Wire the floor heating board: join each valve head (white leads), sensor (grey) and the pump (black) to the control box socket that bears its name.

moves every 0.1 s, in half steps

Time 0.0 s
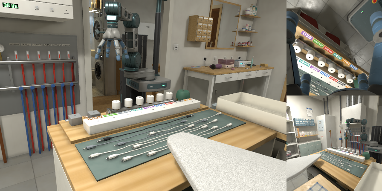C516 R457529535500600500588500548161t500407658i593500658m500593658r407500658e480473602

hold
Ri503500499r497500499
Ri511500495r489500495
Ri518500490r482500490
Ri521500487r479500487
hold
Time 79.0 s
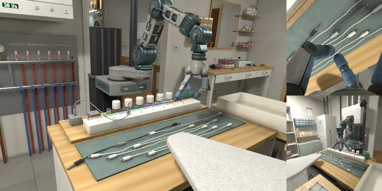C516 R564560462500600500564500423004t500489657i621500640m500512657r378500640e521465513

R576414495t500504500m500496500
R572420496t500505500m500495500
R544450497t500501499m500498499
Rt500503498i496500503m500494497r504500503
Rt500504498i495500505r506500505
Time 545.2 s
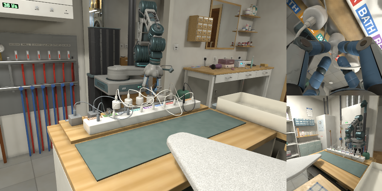C516 R515573514492599511428502431026t500478657i523500658m500522657r478500658e506460559

R500458500
R503442501500502500500
R505424504500504500500
R517414503500512500500
R531410496499524503500
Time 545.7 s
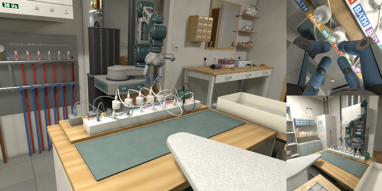C516 R516556515493599510425502434026t500478657i523500658m500522657r478500658e502459570

R549422487498534504500
R569446478495544503500
R581470470493550500500
R588490466492550498500
R581500466492544498500
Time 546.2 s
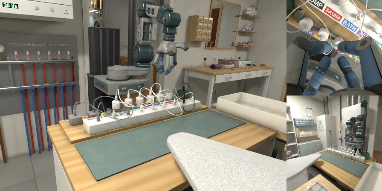C516 R534543509495600507406497467026t500478657i523500658m500522657r478500658e505460566

R568502469492534496500
R546500479495522496500
R521500491498510497500
hold
hold
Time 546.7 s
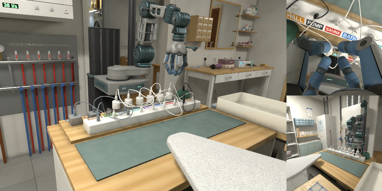C516 R544543505497600504401498484026t500478657i523500658m500522657r478500658e508460560

hold
hold
R501502497
hold
hold
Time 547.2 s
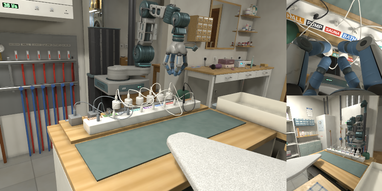C516 R544544504498600504401498484026t500478657i523500658m500522657r478500658e508460560

hold
hold
R505528497496476498500
R510556493494450494500
R511574491494436494500
R509578489495434496500e520510480
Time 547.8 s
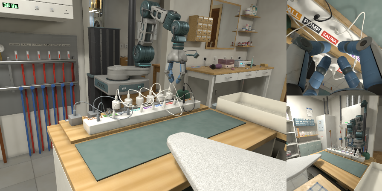C516 R546553503499600501410500456026t500478657i523500658m500522657r478500658e510461558

R506582491498438497500e524516475
R504582495499446498500e524516467
R504574495499464498500
R502562496499484498500
R500534500
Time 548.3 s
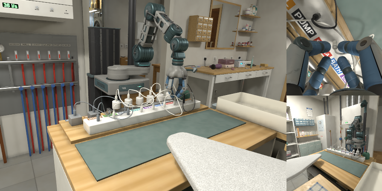C516 R547575501501600500434501425026t500478657i523500658m500522657r478500658e516465550

hold
R500500500498500501500
hold
R500500500500500500500
R500504500t500502499i496500499m500497499r504500499
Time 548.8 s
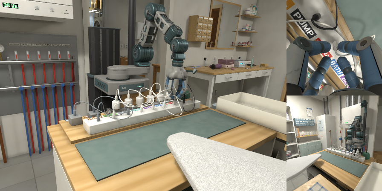C516 R547575501500600500434500425025t500478657i522500658m500522657r478500658e517465549

R501514497t500506497i490500496m500491496r510500496
R503522498t500502499i496500498m500496498r504500498
R503524498t500505498i492500496m500492496r509500496
R500522500t500508497i488500494m500488494r512500494
R501522497
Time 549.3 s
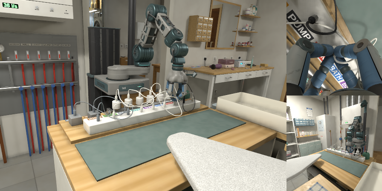C516 R548580501500600500434500425006t500487654i511500653m500511652r489500653e518467546

R502518499t500494503i509500504m500509504r490500504
Rt500492504i512500506m500512506r487500506
Rt500492504i513500506m500513507r486500506
R500504500t500498501i506500503m500507504r493500503
Ri501500500m500501500r500500501
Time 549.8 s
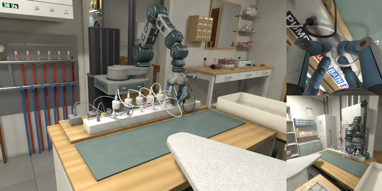C516 R548582501500600500434500425026t500479658i523500659m500523659r476500659e519468545

Ri498500499m500498499r503500499
Rt500505500i493500499m500492499r508500499
Rr507500499
Rt500505500i494500500m500494500r506500500
Rt500506500i495500500m500494500r506500500
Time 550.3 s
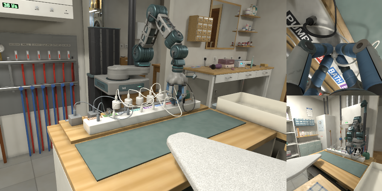C516 R548582501500600500434500425013t500485658i516500658m500516658r485500658e519468545

Rt500506500i495500500m500494500r506500500
Rt500501500i494500500m500499499r501500499
Rt500506497i492500496m500490495r509500496
Rt500511494i485500492m500482491r517500491
Ri485500491
Ri485500492
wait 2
Rt500515492i479500487m500476486r523500487
R498500501t500519489i472500482m500470481r529500482
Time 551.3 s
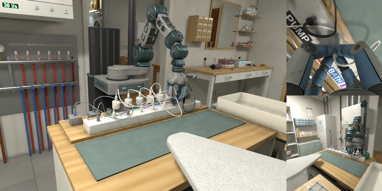C516 R548582501500600500434500425008t500487658i513500658m500514659r487500658e519468545

R498504501t500520488m500470480r529500481
R500508500r529500481
R500512500t500520488i471500480m500468479r531500480
R500516500t500523486i467500477m500465475r534500476
Rt500525484i465500474m500462472r537500473
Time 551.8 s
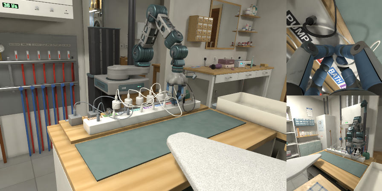C516 R548583501501600499434500425006t500488657i512500658m500513658r487500658e519468545

Rt500526483i463500472m500461470r538500471
R500510500
R500508500
R500506500
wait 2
Rt500523485i467500475m500465474r535500474
Rt500510493i482500488m500481487r519500488
Rt500495498i502500497m500501496r498500497
Rt500490500i510500500m500509499r491500499
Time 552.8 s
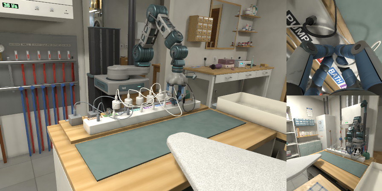C516 R548583501500600500434500425009t500487656i513500657m500514657r486500657e519468545

Rt500490501i510500501m500510500r490500500
Ri509500501m500509501r491500501
Rt500498501i503500501m500503501r497500501
hold
Rt500501500i499500500m500499500r501500500
Rm500499500
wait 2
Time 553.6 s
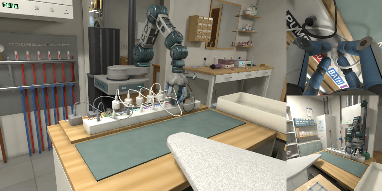C516 R548583501500600500434500425026t500478657i522500657m500522657r477500657e520468544

R500494500
R500484500
R500468500
R498456501
R498440501500502500500
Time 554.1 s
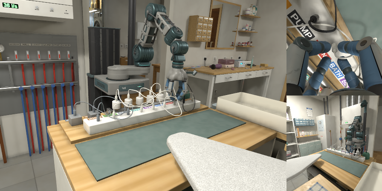C516 R548576501501600500434500425026t500478657i522500657m500522657r477500657e517466548

R501422502500504500500
R501406502501510502500
R502396496504518502500
R504396488505526504500
R504404478506534506500
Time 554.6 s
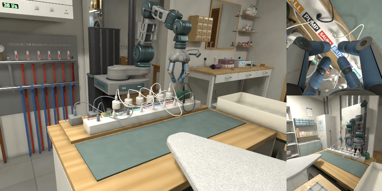C516 R548550500499600501423500436026t500478657i522500657m500522657r477500657e512461556

R506430479508530504500
R504468488505516504500
hold
R500500500
hold
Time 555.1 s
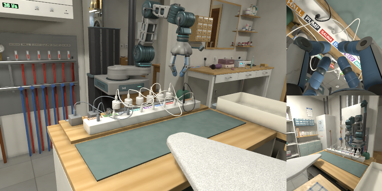C516 R549544498497600504417500444026t500478657i522500657m500522657r477500657e512461554

R501500494502502499500t500494500i506500500m500506500r494500500
R515498471502508499500t500482500i518500500m500518500r482500500
R530494444503516501500t500480500i520500500m500520500r481500500
R541494425504522502500r486500500
R545494420504526502500e540532416
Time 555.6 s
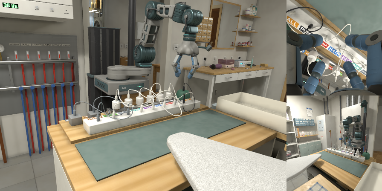C516 R555542486497600507411500455066t500457657i542500658m500542658r459500658e517464543

R546492417503526501500e538536412
R544492418503524501500
R542492422503522501500
R537494432503520501500
R521498460502512499500
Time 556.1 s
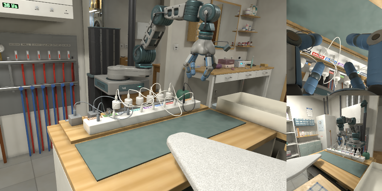C516 R566540466496599510403499474068t500457657i543500657m500543658r457500658e525473518

hold
hold
hold
R499500498
hold
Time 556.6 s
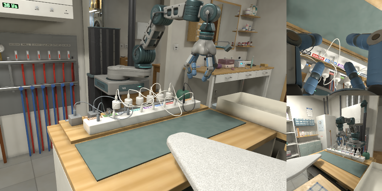C516 R566540466497599510403500475068t500457657i543500657m500543658r457500658e524473515

hold
Rt500488500i512500500m500512500r488500500
Rt500476500i524500500m500524500r476500500
Rt500467500i533500500m500533500r466500500
Rt500466500i537500500m500537500r462500500
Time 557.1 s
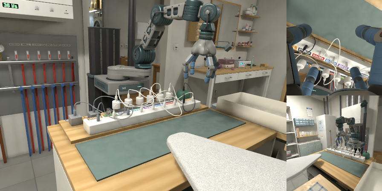C516 R566540466498599510403500475124t500427658i570500658m500570658r430500659e524473515

Rt500477500i528500499m500528499r471500499
Ri518500499m500518499r483500499
Rt500494499r493500499
hold
hold
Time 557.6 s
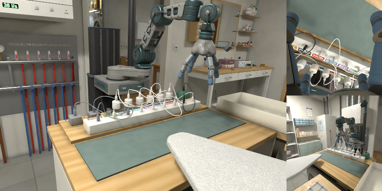C516 R566540466498599510403500475161t500407657i594500658m500594658r406500657e524473515

hold
Rt500499500
hold
hold
hold
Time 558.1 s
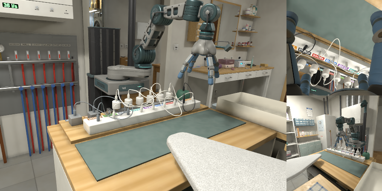C516 R566540466498599510403500475161t500406657i594500658m500594658r406500657e524473515

done
